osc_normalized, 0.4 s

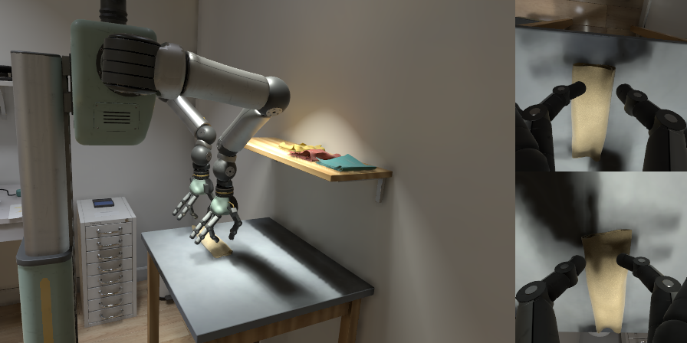R 394 49 66, 4 0 -100, -100 -8 -4, 34, tips 0 -27 145, 23 102 129, 0 25 146, -23 103 129. L 385 279 67, 5 1 -100, 100 8 5, 34, tips 0 27 145, 23 -103 129, 0 -25 147, -23 -100 132. Base. Camera -15 -1034 560, 42 88 -22, 91 -42 7

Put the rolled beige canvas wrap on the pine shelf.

[0.012, 0.001, -0.011, 0.000, 0.000, 0.000, 0.45, 0.000, 0.000, 0.000, 0.000, 0.000, 0.000, 0.000, 0.000, 0.000, 0.000, 0.000, 0.000, 0.010, -0.003, -0.018, 0.006, 0.002, 0.000, 0.46, 0.000, 0.000, 0.000, 0.000, 0.000, 0.000, 0.000, 0.000, 0.000, 0.000, 0.000, 0.000, 0.000, 0.000, 0.000]
